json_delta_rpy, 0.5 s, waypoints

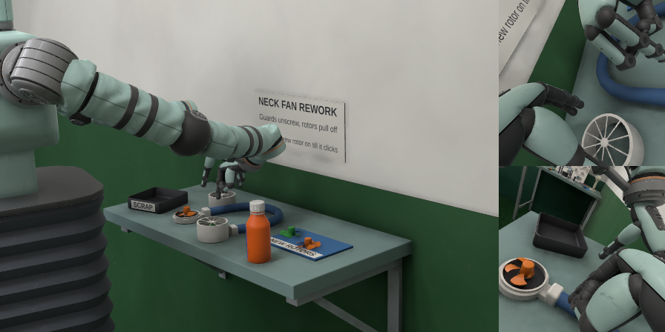R 469 3 58, -34 14 -93, 1 99 14, 0, tips 20 39 69, 14 41 105, 5 36 66. L 521 101 59, 0 0 -100, -83 55 0, 81, tips 12 8 104, 20 -86 105, 5 -86 105. Base. Camera -268 -1663 585, 43 87 -24, 89 -45 -4

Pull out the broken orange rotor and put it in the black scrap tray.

{"right": {"position": {"x": -17.3, "y": 16.0, "z": -8.7}, "rotation": {"roll": 0.0, "pitch": 0.0, "yaw": -0.5}, "thumb": {"thumb_x": -2.0, "thumb_y": -2.0, "thumb_z": -1.0}, "index": {"index_x": 0.5, "index_y": -1.5, "index_z": -0.3}, "middle": {"middle_x": 0.0, "middle_y": 0.2, "middle_z": -3.9}}, "left": {"position": {"x": -36.4, "y": 5.7, "z": 2.6}, "rotation": {"roll": 0.0, "pitch": 0.1, "yaw": -3.3}, "grip": 0.53, "thumb": {"thumb_x": 0.2, "thumb_y": -22.3, "thumb_z": 0.4}, "index": {"index_x": 0.9, "index_y": 20.9, "index_z": 0.2}, "middle": {"middle_x": 0.0, "middle_y": 19.9, "middle_z": 0.0}}, "base": {"forward": 0.1, "left": 0.0, "turn_left": 0.0}}
